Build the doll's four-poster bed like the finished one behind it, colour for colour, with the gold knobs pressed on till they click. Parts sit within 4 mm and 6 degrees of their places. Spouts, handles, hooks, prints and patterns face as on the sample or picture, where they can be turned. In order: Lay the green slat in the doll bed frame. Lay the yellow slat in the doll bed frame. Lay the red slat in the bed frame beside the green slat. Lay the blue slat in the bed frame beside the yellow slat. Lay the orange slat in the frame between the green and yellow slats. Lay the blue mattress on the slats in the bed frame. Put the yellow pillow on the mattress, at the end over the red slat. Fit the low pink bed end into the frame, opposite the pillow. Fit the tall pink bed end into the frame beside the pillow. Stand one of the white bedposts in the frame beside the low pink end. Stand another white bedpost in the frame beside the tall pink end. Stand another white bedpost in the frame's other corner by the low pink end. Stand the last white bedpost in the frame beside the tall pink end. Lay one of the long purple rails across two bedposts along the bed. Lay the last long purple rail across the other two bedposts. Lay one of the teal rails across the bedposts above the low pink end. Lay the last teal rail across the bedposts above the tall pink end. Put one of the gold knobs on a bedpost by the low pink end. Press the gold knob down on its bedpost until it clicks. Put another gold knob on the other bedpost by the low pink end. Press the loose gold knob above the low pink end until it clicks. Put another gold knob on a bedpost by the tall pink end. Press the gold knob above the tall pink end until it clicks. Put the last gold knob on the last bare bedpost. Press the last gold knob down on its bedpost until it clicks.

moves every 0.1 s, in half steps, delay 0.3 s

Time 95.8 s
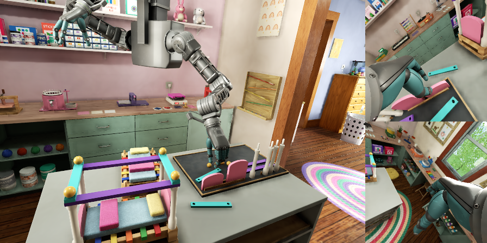C520 R382499463500600501445501417096t515488623i521606624m504606625r487607622e338459554 L532599407499600500457500590011t515471624i516435625m506456575r490460566e550544516

hold
hold
hold
L500508500500498500500
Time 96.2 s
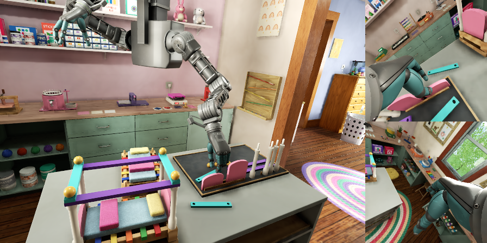C520 R382499463500600501445501417096t515488623i521606624m504606625r487607622e338459554 L533603407500600500457500590011t515471624i516435625m506456575r490460566e549545516

L498516500
L498522500
L500522500
L500524500
L500524500
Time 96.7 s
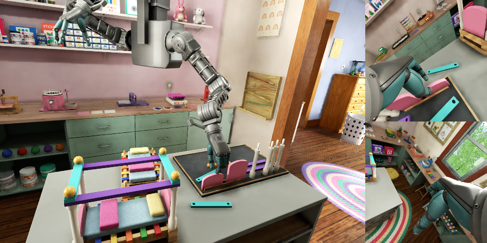C520 R382499463500600501445501417096t515488623i521606624m504606625r487607622e338459554 L533605407500600500456500590011t515471624i516435625m506456575r490460566e548545516

L500522500
L500518500
L500510500
hold
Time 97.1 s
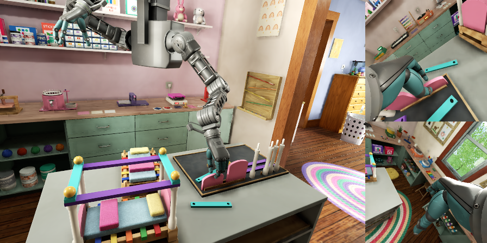C520 R382499463500600501445501417096t515488623i521606624m504606625r487607622e338459554 L533610406500600500456500590011t515471624i516435625m506456575r490460566e546547516

hold
Lt500496500i500503500
hold
Lt500496500i500503500
Lt500497500i500504500
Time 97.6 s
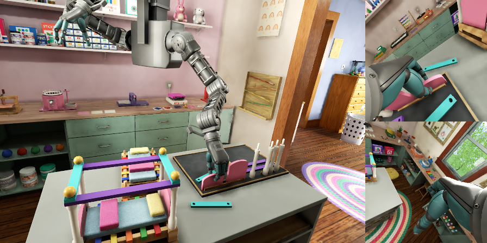C520 R382499463500600501445501417096t515488623i521606624m504606625r487607622e338459554 L533613406500600500456500590011t515471624i516435625m506456575r490460566e545548516

Lt500497500
Lt500497500i500504500
Lt500497500i501504500
Lt500497500i501504500
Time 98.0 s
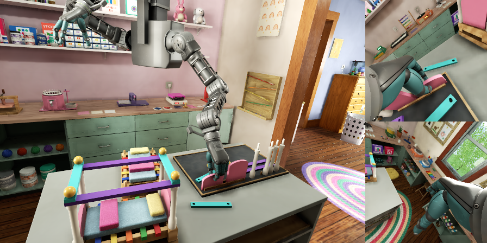C520 R382499463500600501445501417096t515488623i521606624m504606625r487607622e338459554 L533613406500600500456500590004t515467624i516439625m506456575r490460566e545548516

Lt500499499i500502499m500500499
Lt500495498i500505498m500500497r500500498
Lt501494498i501506498r500500497
Lt501493498m500500497r500500497
